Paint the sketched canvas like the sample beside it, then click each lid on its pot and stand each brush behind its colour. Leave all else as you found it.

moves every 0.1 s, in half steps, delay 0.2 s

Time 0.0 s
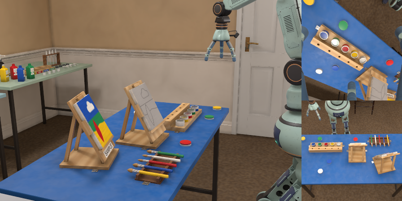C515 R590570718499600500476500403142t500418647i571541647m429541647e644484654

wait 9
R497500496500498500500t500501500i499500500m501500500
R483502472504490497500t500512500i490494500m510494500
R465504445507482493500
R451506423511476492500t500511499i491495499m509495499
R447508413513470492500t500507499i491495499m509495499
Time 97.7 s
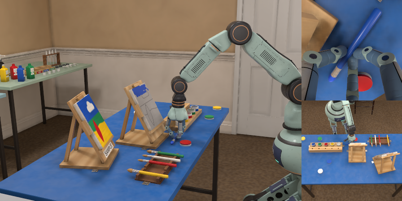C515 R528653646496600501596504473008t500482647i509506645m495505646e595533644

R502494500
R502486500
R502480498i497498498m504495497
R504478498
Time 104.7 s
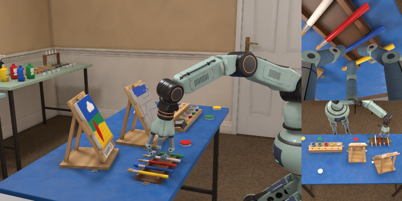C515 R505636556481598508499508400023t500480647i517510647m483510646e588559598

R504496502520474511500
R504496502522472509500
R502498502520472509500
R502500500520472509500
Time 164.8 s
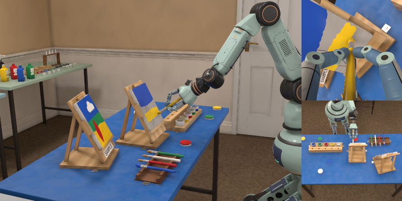C515 R519616646425558531554581479006t500488646i510504645m491504645e620513638

R536482499
R540476497502504496500
R538480511506510490500
R531488533507516484500
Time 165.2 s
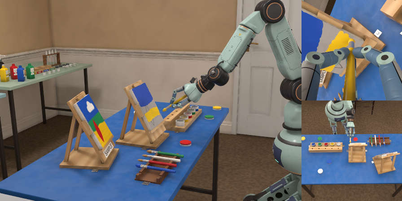C515 R526613650425558532554581478006t500488645i510504645m491504645e626510640

R524496553507520478500t500524484i479482482m518486486
R520502565503522474500
R522506569499522472500
R524510569495522472500t500523485
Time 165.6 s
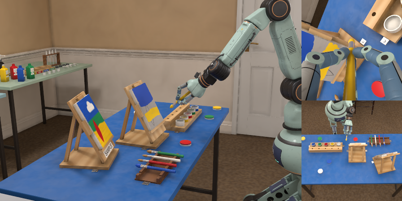C515 R533611659438566543562575475006t500488645i510504645m491504645e632508640

R524512569491522470500
R522516565485518473500
R524520565479516477500
R524522563475516481500
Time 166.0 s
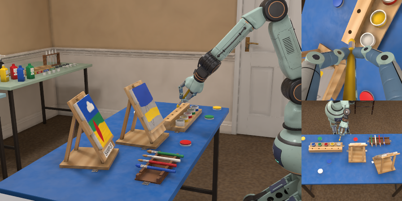C515 R539614674460579547571559461006t500488645i510504645m491504645e630509642

R522524563473514483500
R518530559476512489500
R514534554478510495500
R507542536486506496500
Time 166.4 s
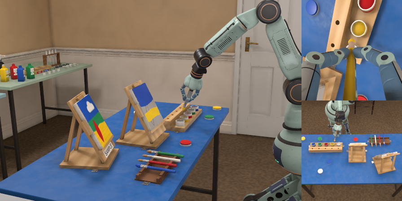C515 R544620689477592532572539442006t500488645i510504645m491504645e625511648

R501546516
R496540506
R496526506500500500500
R498512504
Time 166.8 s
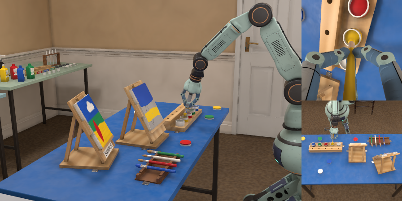C515 R545629694479594527571534438006t500488645i510504645m491504645e621514652

hold
hold
R504474494
R504450488502500500500
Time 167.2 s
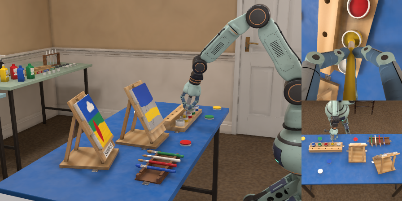C515 R544631695479594527571534438006t500488645i510504645m491504645e618515653

R495448468510496504500
R484460451520490505500
R478470439526488507500
R474476435528488511500
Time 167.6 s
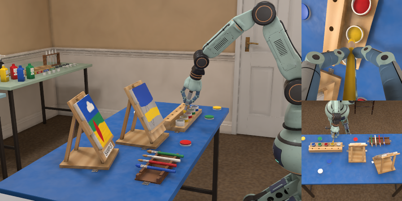C515 R544622690477592531571538441006t500488645i510504645m491504645e623512650

R472480435525486517500
R470482437521484521500
R470486435519482525500
R470488433515480528500
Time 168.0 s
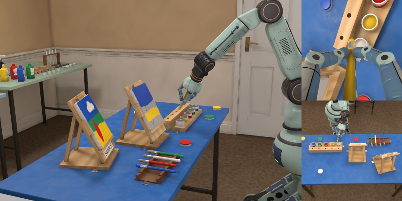C515 R538617677465582546572555457006t500488645i510504645m491504645e627510644

R470492431507478530500
R470496431503478530500
R470500435497478528500
R472502441493478526500
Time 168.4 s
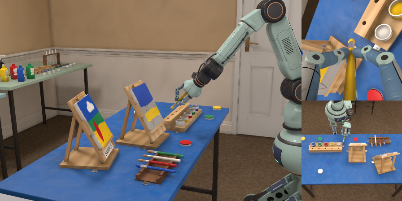C515 R531614662442568546564572473006t500488645i510504645m491504645e628510641

R475506459493482518500
R475510479494490512500
R476512497496496506500
R480510505498498502500
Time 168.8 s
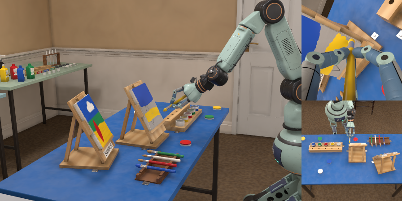C515 R524615651426558534554581479006t500488645i510504645m491504645e624511639

hold
R496500502
hold
hold
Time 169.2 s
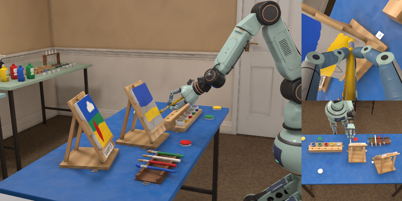C515 R521616651425558533553582478006t500488645i510504645m491504645e622512639

R504510498
R506518492
R495514476
R485504461i480482482m517487487
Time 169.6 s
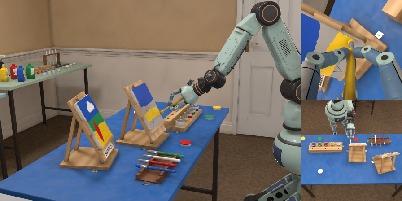C515 R522618650425558533553582479006t500488645i510504645m492504645e621513639

R478498451
R476496447
R474496447
R476498445
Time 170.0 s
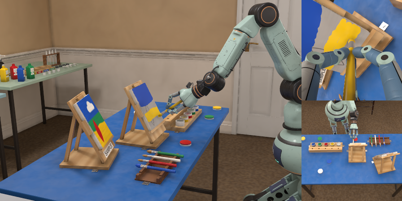C515 R519618642425558533554582478006t500488645i510504645m492504645e618514636

R476500445
R478500445
R478498447
R476498449
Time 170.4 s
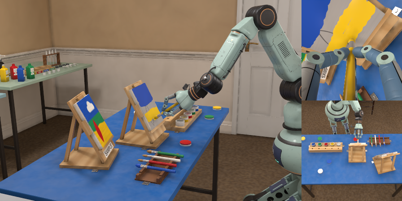C515 R513618629426558533554582478006t500488645i510504645m492504645e614517631

R480500451
R484504455
R495512472
R506516494
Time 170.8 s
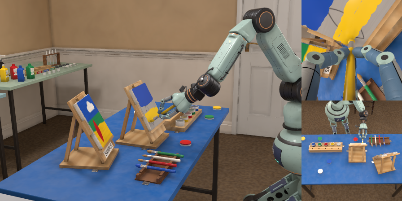C515 R510618619426558533554582478006t500488645i510504645m492504645e611519627

R515512520
R517506539
R518500551
R518498555t501524484i479483482
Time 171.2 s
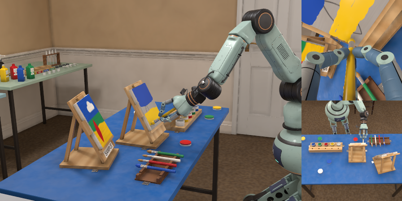C515 R511620620425558533554582478006t500488645i510504645m492504645e610521626

R520498555500500500500
R520500557
R520502555
R520500557
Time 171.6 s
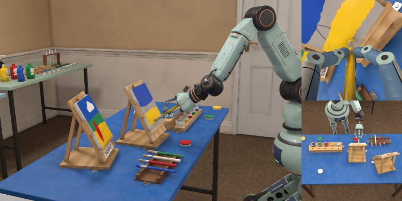C515 R515620631425558532554582478006t500488645i510504645m492504645e614517631

R520500557
R520500555
R520504551
R518506543t501522486i482484485m514488490
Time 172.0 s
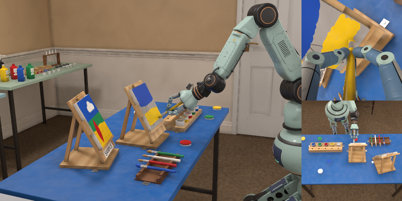C515 R520620643425558532553582478006t500488645i510504645m492504645e617515636

R513510524t501521487i483485486m512489491
R506516502t501523485i480483483m515487488
R495514476t501524484
R486508456t501524484i479483482m517487487
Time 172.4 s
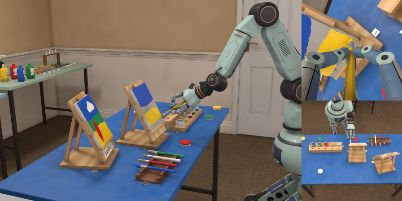C515 R524621650425557533553582479006t500488645i510504645m492504645e619514639

R478502447t501524484
R476498445
R474496445
R476498445
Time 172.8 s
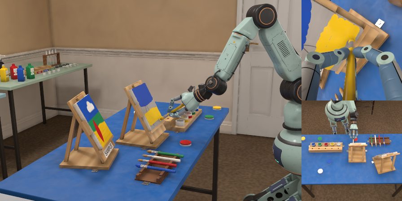C515 R521622641425558533553582478006t500488645i510504645m492504645e616515636

R476498445
R476498445
R476498447
R478500447
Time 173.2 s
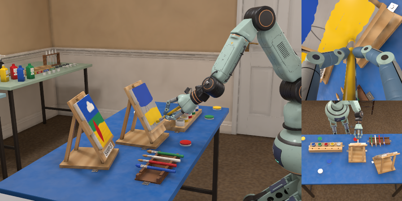C515 R516621629425558533554582478006t500488645i510504645m492504645e613518631

R482504449
R484508457
R491506474
hold
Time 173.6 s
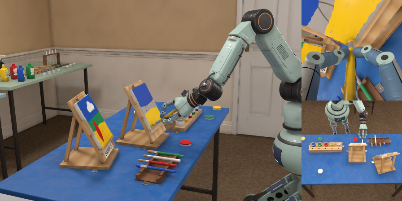C515 R512622618425558533554582478006t500488645i510504645m492504645e610521626

hold
hold
R502506502
R508510508
R513508526
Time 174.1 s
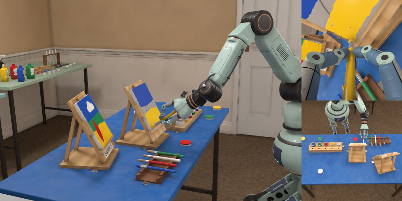C515 R511622616425558533554582478006t500488645i510504645m492504645e609522624

R516502543
R520500555
R520500555
R520500555
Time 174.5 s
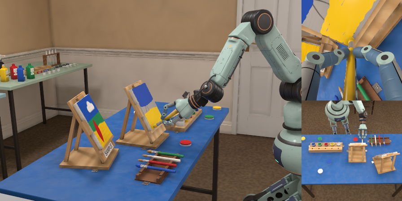C515 R514624621425558533554582478006t500488645i510504645m492504645e610521626

R520502555
R520502555
R520502555
R520502553
